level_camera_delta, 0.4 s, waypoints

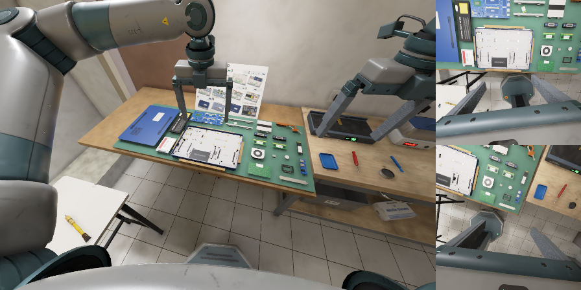R 334 262 265, -1 100 0, 100 1 -8, 128. L -43 305 390, -1 100 0, 100 1 -7, 128. Base. Camera 597, 0 76 66, 100 1 0

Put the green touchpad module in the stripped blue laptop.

R494500505499500499500 L494503505499500499500 B553569486
